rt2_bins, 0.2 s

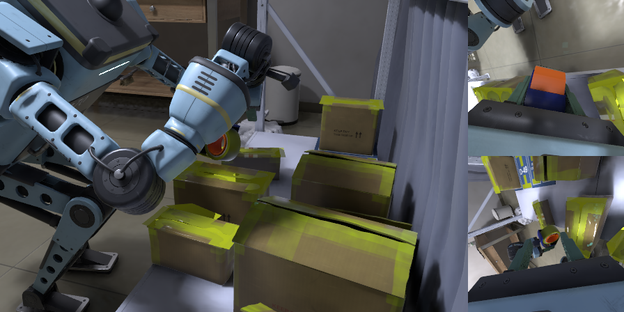R 591 -49 654, 0 72 -70, -1 -70 -72, 56. L 406 180 457, -20 -30 -93, 53 77 -36, 58. Base. Camera 676 -904 899, -14 91 -40, 99 15 0

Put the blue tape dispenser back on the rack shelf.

0 128 131 126 128 128 128 125 145 98 148 110 135 156 144 128 128 128
